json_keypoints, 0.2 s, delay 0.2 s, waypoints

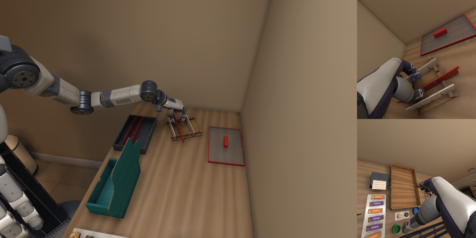R 513 90 457, 0 0 -100, 100 0 0, 96, tips 15 -12 123, 21 106 124, 4 106 125, -13 107 122, -28 104 102. L 287 695 72, 6 9 -99, -55 -83 -11, 22, tips 15 -28 124, 24 -65 125, 6 -65 125, -10 -41 66, -22 -39 59. Base. Camera 778 139 721, -50 57 -65, 75 66 0
{"right": {"points": [512.9, 90.4, 576.6, 454.9, 90.4, 456.6, 570.9, 90.4, 456.6], "thumb": [14.9, -12.0, 123.1], "index": [21.1, 105.6, 124.2], "middle": [3.9, 106.3, 125.3], "ring": [-12.5, 106.7, 121.6], "little": [-28.1, 104.3, 102.2]}, "left": {"points": [279.8, 684.1, 191.3, 275.7, 677.9, 69.7, 298.7, 712.9, 74.4], "thumb": [14.9, -27.9, 124.2], "index": [24.1, -64.9, 125.2], "middle": [5.8, -65.4, 125.1], "ring": [-9.6, -40.5, 66.0], "little": [-21.5, -38.7, 59.5]}, "base": [0.0, 0.0, 0.000]}

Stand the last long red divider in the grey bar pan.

{"right": {"points": [513.0, 90.5, 576.5, 455.0, 90.5, 456.5, 571.0, 90.5, 456.5]}, "left": {"points": [280.2, 683.6, 187.1, 277.6, 680.0, 65.9, 297.5, 710.3, 70.0], "thumb": [14.9, -32.9, 124.2], "index": [24.0, -60.9, 125.2], "middle": [5.8, -61.4, 125.1], "ring": [-9.6, -40.6, 66.2], "little": [-21.3, -38.7, 59.5]}, "base": [-0.1, 0.1, -0.001]}
